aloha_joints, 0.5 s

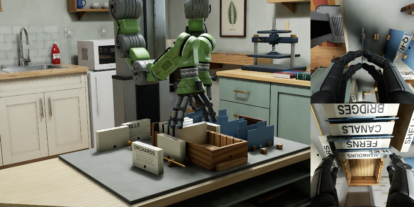R joints 5 12 31 75 126 141 30, 578 -243 125, 15 -1 -99, 0 100 -1, 126, tips 18 -75 147, 18 74 147, -18 73 147, -18 -74 147. L joints -36 -34 71 76 132 140 -16, 352 -28 112, 0 -12 -99, 100 0 0, 0, tips 18 6 146, 18 -7 146, -18 -7 147, -18 6 147. Torso joints 739. Base. Camera 1609 -1111 446, -81 56 -19, 57 82 -3
[-0.625, -0.585, 1.238, 1.319, 2.304, 2.439, -0.279, 0.00, 0.018, 0.006, 0.146, 0.018, -0.007, 0.146, -0.018, -0.007, 0.147, -0.018, 0.006, 0.147, 0.094, 0.207, 0.538, 1.312, 2.195, 2.457, 0.531, 1.00, 0.018, -0.075, 0.147, 0.018, 0.074, 0.147, -0.018, 0.073, 0.147, -0.018, -0.074, 0.147, 0.739, 0.000, 0.000, 0.000]

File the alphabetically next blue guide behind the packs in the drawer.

[-0.592, -0.494, 1.331, 1.179, 2.234, 2.536, -0.381, 0.00, 0.018, -0.002, 0.142, 0.018, 0.004, 0.141, -0.018, 0.007, 0.140, -0.018, -0.008, 0.140, 0.094, 0.204, 0.618, 1.283, 2.112, 2.565, 0.448, 1.00, 0.018, -0.075, 0.147, 0.018, 0.074, 0.147, -0.018, 0.073, 0.147, -0.018, -0.074, 0.147, 0.739, 0.000, 0.000, 0.000]
